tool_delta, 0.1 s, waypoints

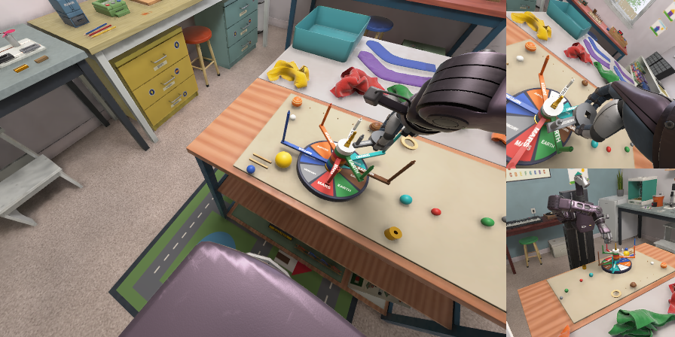R 275 308 268, -2 100 1, 61 0 79, 36, tips 15 14 105, 22 63 105, 5 63 105, -8 35 47, -18 35 43. Base. Camera 515, 0 85 53, 100 0 0

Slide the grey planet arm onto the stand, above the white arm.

R524505502499501497485t505546478i495474491m499476490r500499500l501499501 B500500500
